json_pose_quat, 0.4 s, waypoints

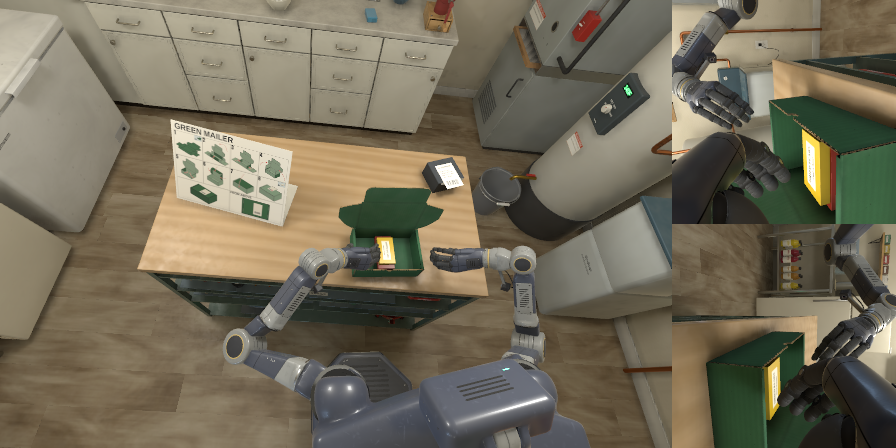R 484 -173 1003, 64 32 -70, -42 91 2, 58, tips 15 10 125, 21 83 125, 5 83 125, -12 84 122, -27 83 111. L 500 103 1003, 72 -29 -63, 38 92 2, 59, tips 15 -10 124, 21 -83 125, 4 -84 126, -13 -84 121, -27 -86 109. Base. Camera 108 287 1972, 45 -9 -89, -3 -100 9
{"right": {"position": [0.484, -0.173, 1.003], "rotation": [0.375, -0.195, 0.901, 0.094], "gripper": 0.058, "thumb": [0.015, 0.010, 0.125], "index": [0.021, 0.083, 0.125], "middle": [0.005, 0.083, 0.125], "ring": [-0.012, 0.084, 0.122], "little": [-0.027, 0.083, 0.111]}, "left": {"position": [0.500, 0.103, 1.003], "rotation": [0.423, 0.179, 0.885, -0.076], "gripper": 0.059, "thumb": [0.015, -0.010, 0.124], "index": [0.021, -0.083, 0.125], "middle": [0.004, -0.084, 0.126], "ring": [-0.013, -0.084, 0.121], "little": [-0.027, -0.086, 0.109]}, "base": [0.000, 0.000, 0.000]}

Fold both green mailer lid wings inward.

{"right": {"position": [0.580, -0.203, 1.057], "rotation": [0.414, -0.367, 0.811, 0.192], "thumb": [0.014, 0.010, 0.125], "middle": [0.004, 0.083, 0.125], "little": [-0.028, 0.086, 0.109]}, "left": {"position": [0.586, 0.207, 1.059], "rotation": [0.416, 0.369, 0.809, -0.190], "gripper": 0.058, "thumb": [0.015, -0.009, 0.124]}}
